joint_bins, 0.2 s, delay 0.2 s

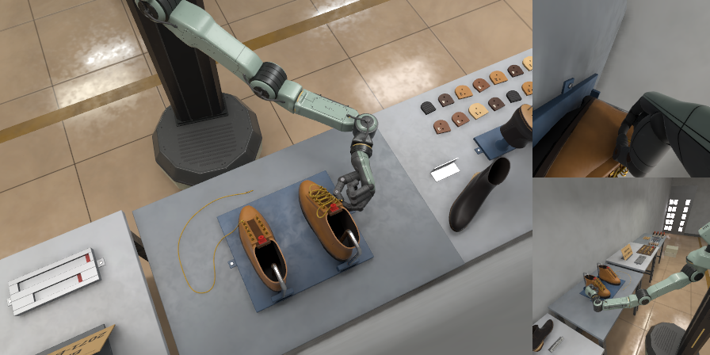R joints -49 57 35 -88 -76 11, 758 383 126, 45 -88 -16, 89 42 17, 0, tips 22 48 128, 25 63 130, 8 54 76, -14 52 67. Torso joints 460. Camera 1082 100 1236, -38 8 -92, 23 97 -2

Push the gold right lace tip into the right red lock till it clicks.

128 128 127 128 128 129 0 128 128 128 128 128 128 128 128 128 128 128 128 128
